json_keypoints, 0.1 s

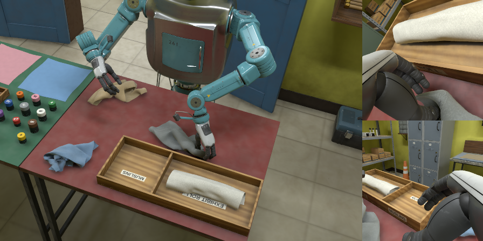R 508 -166 962, -2 69 -72, 96 21 17, 52, tips 15 13 124, 21 80 125, 4 81 125. L 586 225 798, -3 -5 -100, -61 -79 5, 33, tips 15 -23 124, 21 -71 125, 4 -71 126. Base. Camera 1644 384 2025, -69 -17 -70, -29 95 6
{"right": {"points": [511.1, -248.6, 1049.0, 473.9, -173.3, 956.1, 543.1, -158.6, 968.0], "thumb": [15.0, 13.4, 124.3], "index": [20.9, 79.8, 125.4], "middle": [4.1, 80.7, 125.4]}, "left": {"points": [589.5, 230.3, 917.7, 569.8, 203.9, 799.3, 602.4, 245.9, 796.5], "thumb": [14.5, -22.5, 124.4], "index": [21.2, -70.8, 125.4], "middle": [4.1, -70.8, 125.7]}, "base": [0.0, 0.0, 0.000]}

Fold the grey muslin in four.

{"right": {"points": [511.1, -248.6, 1049.0, 473.6, -173.4, 956.0, 543.4, -158.5, 968.1], "thumb": [14.3, 13.2, 124.3], "index": [21.0, 79.7, 125.3], "middle": [4.1, 80.2, 125.3]}, "left": {"points": [589.5, 230.4, 917.7, 568.9, 202.6, 799.4, 603.5, 247.2, 796.4], "thumb": [14.6, -21.3, 124.4], "index": [21.2, -72.3, 125.3], "middle": [4.1, -72.4, 125.7]}}
